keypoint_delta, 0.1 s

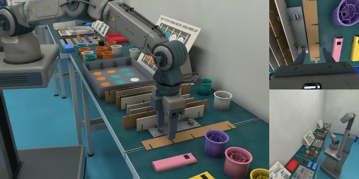R 89 430 640, 0 100 0, 36 0 -93, 60. Base. Camera 1236, 0 43 90, 100 1 0

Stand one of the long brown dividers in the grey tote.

R483486495501501498501500498 B500500501
